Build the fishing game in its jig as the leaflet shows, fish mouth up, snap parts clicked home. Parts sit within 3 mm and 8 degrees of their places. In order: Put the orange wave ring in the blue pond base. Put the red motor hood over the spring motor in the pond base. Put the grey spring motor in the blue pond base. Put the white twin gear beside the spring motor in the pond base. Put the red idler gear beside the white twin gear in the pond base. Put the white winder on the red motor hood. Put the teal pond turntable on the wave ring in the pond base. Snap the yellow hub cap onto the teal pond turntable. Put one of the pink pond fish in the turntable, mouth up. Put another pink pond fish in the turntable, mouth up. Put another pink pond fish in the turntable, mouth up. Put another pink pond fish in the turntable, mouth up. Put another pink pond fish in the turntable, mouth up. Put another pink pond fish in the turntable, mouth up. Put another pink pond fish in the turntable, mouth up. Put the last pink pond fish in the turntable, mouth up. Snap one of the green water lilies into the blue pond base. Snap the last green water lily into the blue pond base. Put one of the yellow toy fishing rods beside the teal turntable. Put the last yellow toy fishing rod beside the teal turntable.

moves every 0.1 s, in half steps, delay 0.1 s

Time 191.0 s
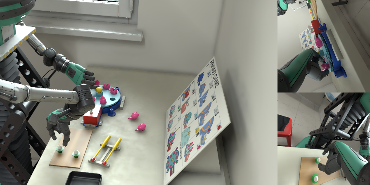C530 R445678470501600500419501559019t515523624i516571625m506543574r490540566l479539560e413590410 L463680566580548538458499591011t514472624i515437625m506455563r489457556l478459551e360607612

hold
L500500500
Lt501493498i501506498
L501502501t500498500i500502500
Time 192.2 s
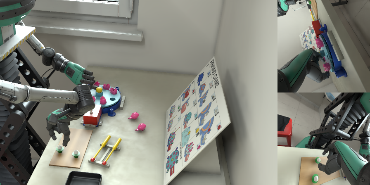C530 R445678469501600500419501559019t515523624i516571625m506543574r490540566l479539560e413590410 L462678566580548538458499591025t515481624i515426625m506457566r490458559l478461553e360607613

L497446480493500510500m500499506l500500502e462484471
L503440480492498511500m500499504r500501504l500500502
L517444477489498517500
L529452473486498526500r500500502l501500502
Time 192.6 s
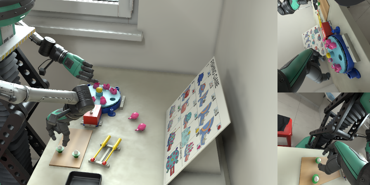C530 R445678469501600501419501559019t515523624i516571625m506543574r490540566l479539560e413590410 L462667562576555536457500590029t515484624i515423625m506457573r490460564l478461557e354603610

L537458471485500533500l501500502
L541460467483500537500
L556466457479498544500l500500501
L570470446474498550500
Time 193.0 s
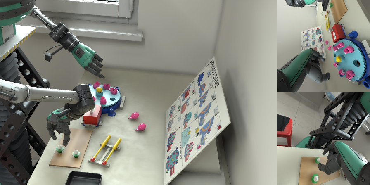C530 R445678470501600500419501559019t515523624i516571625m506543574r490540566l479539560e413590410 L469659555561574529456501590029t515484624i515423625m506457574r490459566l479461559e376606627

L586480439471498555500
L593492434468498561500
L598506431467496562500
L598520431467496562500
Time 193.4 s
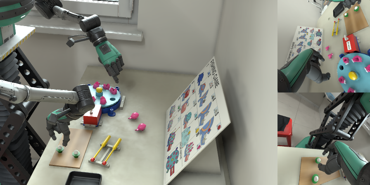C530 R445678469501600500419501559019t515523624i516571625m506543574r490540566l479539560e412590410 L486657541526596512455501589029t515484624i515423625m506457574r490459566l478461559e407613624

L589542436465496561500
L577560444468496558500e585514399
L562572457471496553500
L545576469473496547500
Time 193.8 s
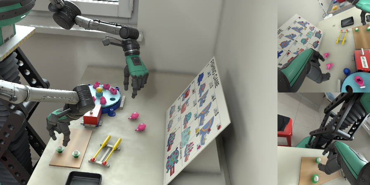C530 R445678469501600500419501559019t515523624i516571625m506543574r490540566l479539560e413590410 L502667528483598491454500589029t515484624i515423625m506457574r490459566l478461559e430618605

L530576479476496541500
L515560487483496531500
L506538494490498518500
L500520497496498507500
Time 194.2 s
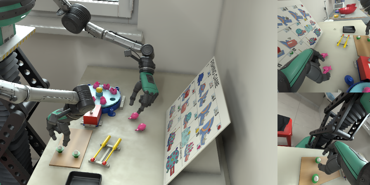C530 R445678469501600500419501559019t515523624i516571625m506543574r490540566l479539560e412590410 L506680524458588477452500588029t515484624i515423625m506457574r490459566l478461559e443615588

L499510499
hold
L499500501500500500500
hold
hold
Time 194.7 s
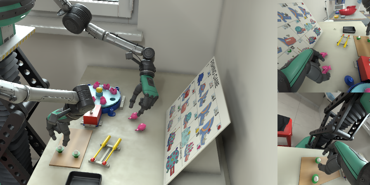C530 R445678469501600500419501559019t515523624i516571625m506543574r490540566l479539560e413590410 L506682524456587476452501588029t515484624i515423625m506457574r490459566l478461559e444615586

L503512503500494500500t500497500i500503500
L503524506500488500500t500495500i500505500
L501532504i500505500
L501530501t500496500i500505500
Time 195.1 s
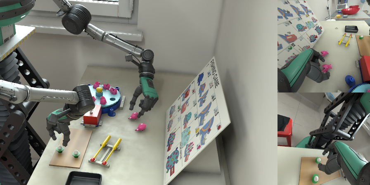C530 R445678469501600500419501559019t515523624i516571625m506543574r490540566l479539560e413590410 L506685524457587473448500585024t515481624i515426625m506457574r490459566l478461559e444615585

L500518500t500497500i500505500
Lt500497500i500505500
L500500500t500497500i500505500
Lt500496500i500505500
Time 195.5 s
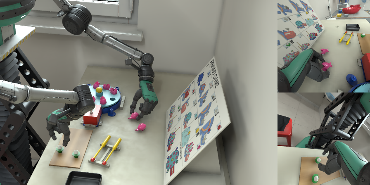C530 R445678469501600501419500559019t515523624i516571625m506543574r490540566l479539560e413590410 L506688524457586473448500585018t515477624i515432625m506457574r490459566l478461559e445615583

Li500505500
Lt499500500i500501500
Lt500496499i501505498r500500499
Lt500491498i501509497m500500497r500500497l501499498
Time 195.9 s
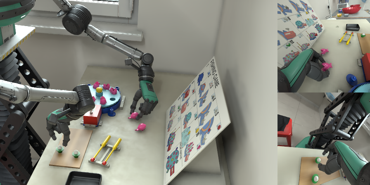C530 R445678469501600500419501559019t515523624i516571625m506543574r490540566l479539560e413590410 L506688524458587473448500585015t515476624i515435626m506457574r490459566l478461559e445615583

Lt501488498i501511497
Li501509498m500500497r500500497l501499497
Li501509498m500500497r500500497
L499498501t500489497m500500497l500500498
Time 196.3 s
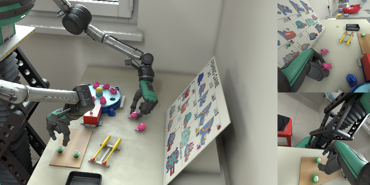C530 R445678469501600500419501559019t515523624i516571625m506543574r490540566l479539560e413590410 L506688524458587473448500585013t516475624i515437625m506457571r490459563l479460557e445615583

L496488504m500500497r500500497l500500498
L492476509501498499500m500500497l500500498
L482466521507490493500
L469460531514484489500m500500497r500499497l500499498
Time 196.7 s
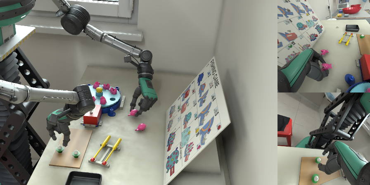C530 R445678469501600501419500559019t515523624i516571625m506543574r490540566l479539560e413590410 L506685525459587474446500584011t515473624i515438625m507456567r490459560l478460554e442616586

L458458537520476483500
L451460541527466476500
L447464543532460470500t501491498m500499498r500499499l500499499
L445466544535458467500
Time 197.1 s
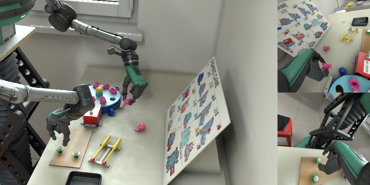C530 R445678469501600500419500559019t515523624i516571625m506543574r490540566l479539560e413590410 L497677534477596483430496571011t515473624i515437625m507456564r490459557l478459552e426620604

L447474546535458467500e400508530
L449484543532460470500e400512505
L458494537528466474500
L473502524521476481500
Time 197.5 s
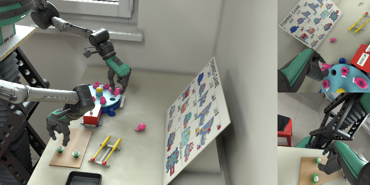C530 R445678469501600501419500559019t515523624i516571625m506543574r490540566l479539560e413590410 L488672544501600503412500547012t515473624i515438625m507455563r490458557l478458551e405621612

L487508513513486490500
L496508504507494496500
hold
L500502500
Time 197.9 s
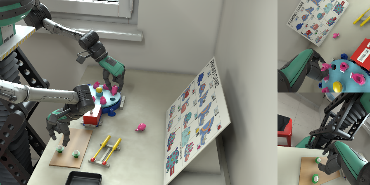C530 R445678469501600500419501559019t515523624i516571625m506543574r490540566l479539560e413590410 L485673547508599511408503539012t515473624i515438625m507455563r490458557l478458551e397623609

hold
hold
L501510496501506493500
L501518493503510486500
L500520497503508489500
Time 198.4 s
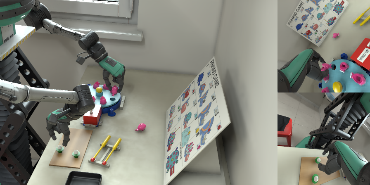C530 R445678469501600500419501559019t515523624i516571625m506543574r490540566l479539560e413590410 L485673547508599511408503539012t515473624i515438625m507455563r490458557l478458551e397623609

L497518500504504493500
L494512497515502490500
L490508496527500484500
L489506492534500480500
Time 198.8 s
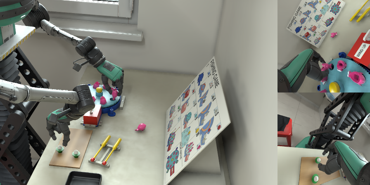C530 R445678469501600500419501559019t515523624i516571625m506543574r490540566l479539560e413590410 L485677547518597516411509544012t515473624i515438625m507455563r490458557l478458551e395623608

L489506489537500480500
L490506487537500480500
L493508487535500481500
L493508487534500480500
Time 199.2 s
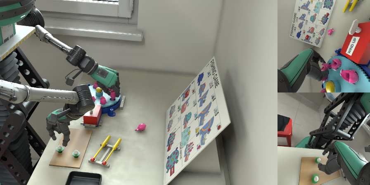C530 R445678469501600500419501559019t515523624i516571625m506543574r490540566l479539560e413590410 L484678546529588537412510546012t515473624i515438625m507455563r490458557l478458551e391626600

L494506489532500481500
L494504492525500486500
L497502494514500491500
hold
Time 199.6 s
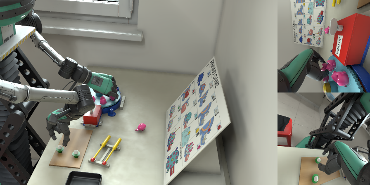C530 R445678469501600500419501559019t515523624i516571625m506543574r490540566l479539560e413590410 L483679544540571557413510549012t515473624i515438625m507455563r490458557l478458551e391627594

hold
L501500501500500500500
hold
L500500500t502493498i501507498r500499499
L500502500t500498500i500502500
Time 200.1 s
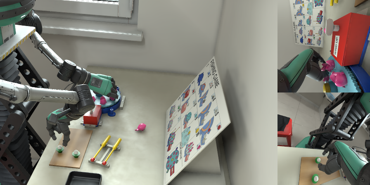C530 R445678469501600500419501559019t515523624i516571625m506543574r490540566l479539560e413590410 L483679544541569559413510549012t515473624i515438625m507455563r490458557l478458551e391628593

L500504500t500501500i500499500r500501500
L500502500i500499500r500501501
Lt500502500i500498500
Lt500502500i500498500
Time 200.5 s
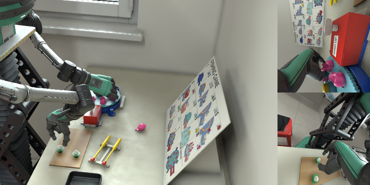C530 R445678469501600500419501559019t515523624i516571625m506543574r490540566l479539560e413590410 L483680544541569559413510549014t515475624i515436625m507455563r490458556l478458551e391628593

L499498499t500505500i500493500m500500502r500500501l500501501
L494486494t500509500i500488500m500501506r500501504l500500503
L494472486499500501500t500507500l500501504
L504454467493504507500m500500506l501503504e508504491
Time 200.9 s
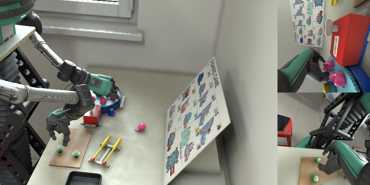C530 R445678469501600500419501559019t515523624i516571625m506543574r490540566l479539560e413590410 L482679543541569559413510549023t515480624i515429625m507456565r490459558l478459553e391628593

L518444450485508516500m500500506r500502503l501502504
L539456443473514527500r500502503l501501503
L558474444464518537500r500501503e578504495
L567488446458520543500l500500502e600498501
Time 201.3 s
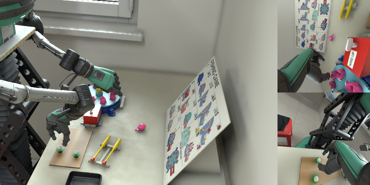C530 R445678469501600501419501559019t515523624i516571625m506543574r490540566l479539560e413590410 L486670534536579549415506553029t515484624i515423625m507457573r490461563l478461558e395629589

L569494447457522547500
L569500444455522546500r500499501
L567504443455522546500r500499501e605478485
L566514444455522546500r500499501e614466489
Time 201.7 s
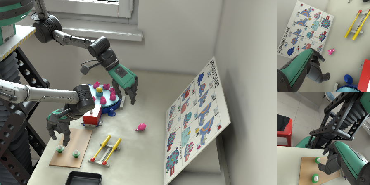C530 R445678469501600500419501559019t515523624i516571625m506543574r490540566l479539560e413590410 L497669523516596522422499563029t515484624i515423625m507457574r490461565l478461559e415628587

L565524449455522546500e616454488
L556540460459518541500e603450481
L545548474464514537500e585452463
L527544490472510526500e553464457
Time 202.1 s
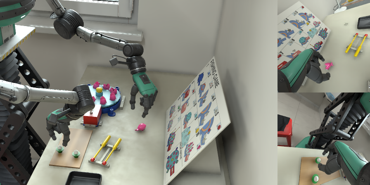C530 R445678469501600500419501559019t515523624i516571625m506543574r490540566l479539560e412590410 L510674508482598489436497577029t515484624i515423625m507457574r490460566l478461560e438619584

L510530496482506516500e528478466
L500518500490504507500
hold
L501502501499500501500
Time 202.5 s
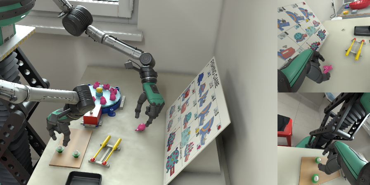C530 R445678469501600500419501559019t515523624i516571625m506543574r490540566l479539560e413590410 L513681506468592477441500581029t515484624i515423625m507457574r490460566l478461560e446614577

hold
hold
hold
L499512501501498499500t500498500i500502500
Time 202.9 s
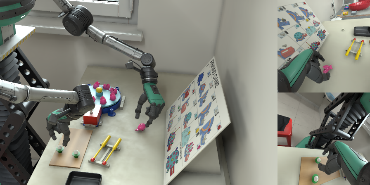C530 R445678469501600500419501559019t515523624i516571625m506543574r490540566l479539560e413590410 L513681506467591476442501581029t515484624i515423625m507457574r490460566l478461560e447613576

L499526501501496499500t500495500i500505500
L500532500
L500530500t500496500i500505500
L501518499t500497500i500505500
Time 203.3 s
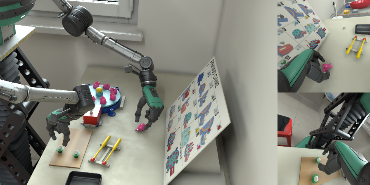C530 R445678469501600500419501559019t515523624i516571625m506543574r490540566l479539560e413590410 L512685506468591476440500580025t515481624i515426625m507457574r490460566l478461560e447613574

L500506500500500500500t500497500i500505500
Lt500497500i500505500
Lt500497500i500505500m499500501
Lt500497500i500505500
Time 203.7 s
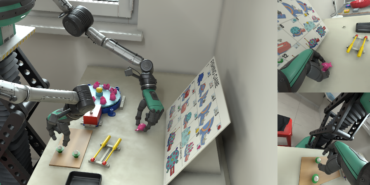C530 R445678469501600500419501559019t515523624i516571625m506543574r490540566l479539560e413590410 L513688506468591475440500580017t515477624i515433625m507457574r490460566l478461560e447612573

Lt500496500i500503500
Lt500497500i500504499
Lt500493498i501508497m500500497r500500498l501500498
Lt501489497i502512496r500500497
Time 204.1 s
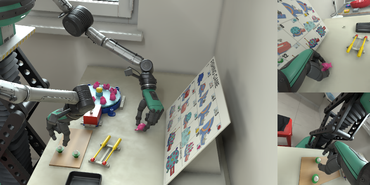C530 R445678469501600500419501559019t515523624i516571625m506543574r490540566l479539560e413590410 L513688506468591475440500580015t515475624i515435626m506457574r490460566l478461560e447613573

Li501510497m500500497l501500497
Lt500488498i501509498m500500497r500500497
L500500500t499489498m500500497r500500497l501500497
L499488501m500500497r500500497
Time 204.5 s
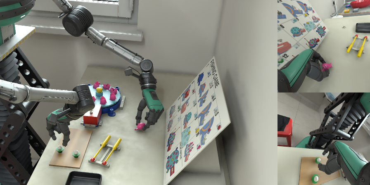C530 R445678469501600500419501559019t515523624i516571625m506543574r490540566l479539560e413590410 L513688506468591475440500580012t516474624i516438624m506456571r490460563l479461557e447613573

L497472503
L489450514504496496500i501509497m500500497r500499497l500500498
L475432523507490493500
L455432540513486490500m500500497l500499498
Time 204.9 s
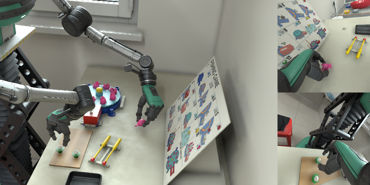C530 R445678469501600501419500559019t515523624i516571625m506543574r490540566l479539560e413590410 L512682507469592476439500579011t514473624i515438625m506456567r491460559l479461554e444615578

L437440556517482489500t502490498m500500497r499499498
L421454569518480487500
L414466576520478486500m500499498r499499499l500499499
L409478581521476484500
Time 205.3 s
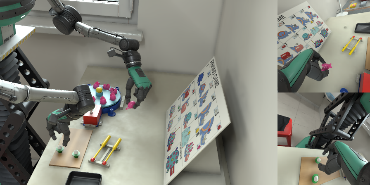C530 R445678469501600501419500559019t515523624i516571625m506543574r490540566l479539560e413590410 L501670518480597483429498571011t515473624i515438625m506456564r490459557l479460552e430620598

L409486584522476483500
L409492584522478483500t501490497i501508498r500498499l500499499e396486569
L409498584521478484500
L409502584524476484500
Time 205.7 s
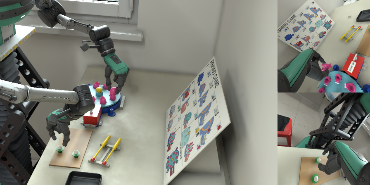C530 R445678469501600501419500559019t515523624i516571625m506543574r490540566l479539560e413590410 L483666536495600496418498557012t515473624i515438625m506455562r490458556l478459551e409619615

L409504584524476484500
L414510578524478484500
L424522571521480484500
L444530554517482489500
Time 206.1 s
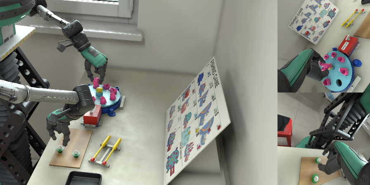C530 R445678469501600501419500559019t515523624i516571625m506543574r490540566l479539560e413590410 L464667553506599511410500543012t515473624i515437625m506455562r490456556l478458551e387611625

L469534529513488493500
L489528511508494497500
L497516503504498499500
L500506500
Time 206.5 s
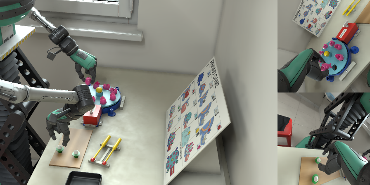C530 R445678469501600500419501559019t515523624i516571625m506543574r490540566l479539560e412590410 L457672561510597521406503534012t515473624i515437625m506455562r490456556l478458551e377608625

hold
hold
hold
Le507498504
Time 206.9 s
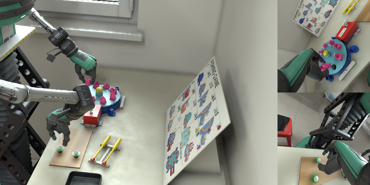C530 R445678469501600500419501559019t515523624i516571625m506543574r490540566l479539560e413590410 L457673561510597521406503534012t515473624i515437625m506455562r490456556l478458551e377608624

Le520496514
Le531492522
L501504501501496499500e528498514
L503512503504486496500e506512489
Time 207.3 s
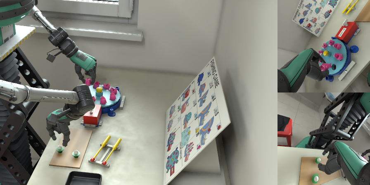C530 R445678469501600500419501559019t515523624i516571625m506543574r490540566l479539560e413591410 L457673561511597521406503534012t515473624i515437625m506455562r490456556l478458551e380607627

L503518500506482494500
L499518499507488496500
L496514499510496496500
L494510497521500493500
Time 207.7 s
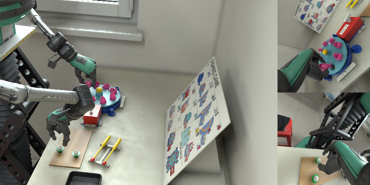C530 R445678469501600500419501559019t515523624i516571625m506543574r490540566l479539560e413590410 L457677561511596527403504525012t515473624i515437625m506455562r490456556l478458551e380611623

L493508493532500490500
L491506489538500490500
L493506487540500488500
L494508486540500488500
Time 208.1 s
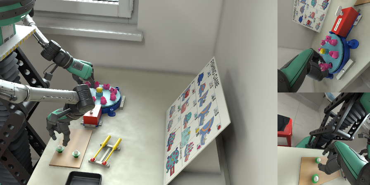C530 R445678469501600500419501559019t515523624i516571625m506543574r490540566l479539560e413590410 L456678561517586548404505526012t515473624i515437625m506455562r490456556l478458551e378616615

L494510486540500488500
L496508487537502488500
L497506489532502490500e515520465
L497504492523500494500e518514479
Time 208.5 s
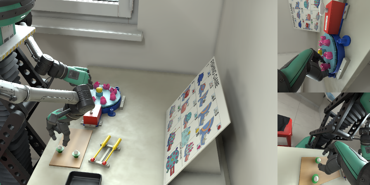C530 R445678469501600500419501559019t515523624i516571625m506543574r490540566l479539560e413590410 L455679559524568569404506529012t515473624i515437625m506455562r490456556l478458551e379621605

L499502496513500496500e517508491
hold
hold
L500500500
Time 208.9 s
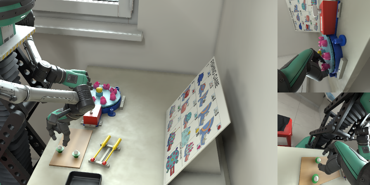C530 R445678469501600500419501559019t515523624i516571625m506543574r490540566l479539560e413590410 L455679558526562574404506529012t515473624i515437625m506455562r490456556l478458551e382623602

hold
R500504500t500504500i499497500 Lt501494499i501506499
R500514500499500501500 L500502500t500499500i500501500
R500522503497500503500t500504500i500497500 L500504500t500501500i500499500
R500526503t500503500i500496500 Lt500501500i500499500
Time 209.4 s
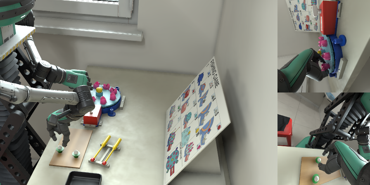C530 R445679469501600500419501559017t515524624i515570625m506543574r490540566l479539560e413591411 L455679558526562574404506529012t515473624i515437625m506455562r490456556l478458551e382623602

R500522500t500503500 Lt500502500i500498500
Rt500503500i500496500 Lt500503500i500498500
R500502500t500503500i500496500 L499494499t500507500i500491500m500501503r500502502l500501502
Rt500503500i500496500 L497484492t500505500m500501504r500501504l500501503
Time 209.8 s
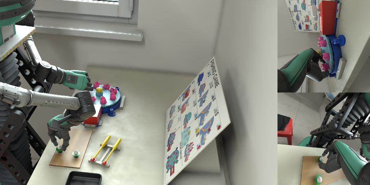C530 R445684469500600499419500559010t515529624i515565625m506543574r490540566l479539560e414593413 L455680558526562574404506529016t515476624i515435625m506455562r490456556l478458551e382623602

Rt500503500i500496500 L498464487499502501500m500500507r500502507l501502506
Rt500503500i501496500 L504436484499506504500m500500506l500501504
Rt500503500i501496500 L518416493496516510500i500499500m500500506r500500504l500500503
Rt500503500i501496500 L545412511492530520500m500500504r500500502l500500502
